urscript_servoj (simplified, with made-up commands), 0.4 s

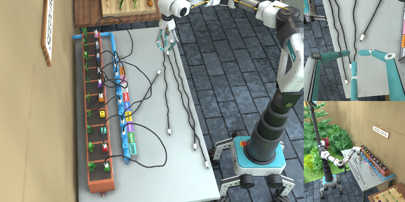R joints 76 53 -65 102 83 -104 75, 591 -317 977, 0 0 -100, 87 -49 0, 26, tips 0 -20 200, 17 10 199, -18 10 199. Torso joints 360. Base. Camera 675 1103 2294, 0 -62 -78, -100 0 0
servoj([1.3264, 0.9293, -1.1396, 1.7824, 1.4479, -1.8076, 1.3109])
rq_move(217)
set_thumb([0.000, -0.020, 0.200])
set_index([0.017, 0.010, 0.199])
set_middle([-0.018, 0.010, 0.199])
set_torso([0.360])
set_base([0.000, 0.000, 0.0000])

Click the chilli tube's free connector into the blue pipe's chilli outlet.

servoj([1.3473, 0.8288, -1.1553, 1.6190, 1.3992, -1.7997, 1.2428])
rq_move(216)
set_index([0.017, 0.010, 0.200])
set_middle([-0.017, 0.010, 0.200])
set_base([0.000, 0.000, -0.0001])
